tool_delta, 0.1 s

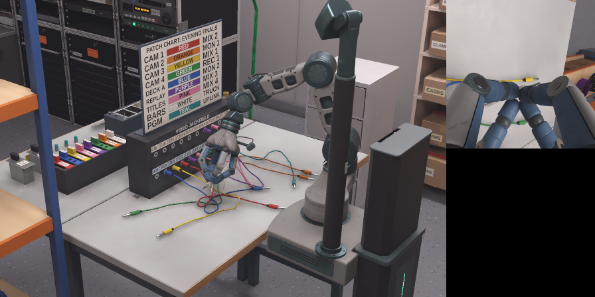R -35 1005 1898, -35 81 -47, -91 -42 -5, 6, tips 0 -15 155, 9 0 153, 0 10 153, -15 0 155. Base. Camera 2016, 0 43 90, 100 0 0

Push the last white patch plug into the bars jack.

R479498457493492516494t500518489i477500483m500476483r528500481 B500500500
